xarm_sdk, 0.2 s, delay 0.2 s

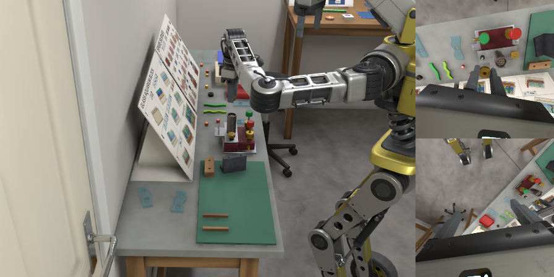R 339 36 363, 0 0 -100, 0 100 0, 110. L 469 285 160, 0 0 -100, -29 96 0, 23. Camera -366 1484 889, 53 -67 -52, -78 -62 1
right.set_servo_cartesian([339.3, 36.0, 362.9, 179.9, 0.1, 180.0])
right.set_gripper_position(850)
left.set_servo_cartesian([469.5, 284.7, 160.0, -179.9, -0.2, -163.2])
left.set_gripper_position(180)

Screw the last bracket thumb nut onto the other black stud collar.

right.set_servo_cartesian([339.0, 36.4, 362.8, 179.9, 0.0, 179.9])
left.set_servo_cartesian([475.5, 278.6, 109.1, -179.9, -0.1, -163.1])
left.set_gripper_position(0)
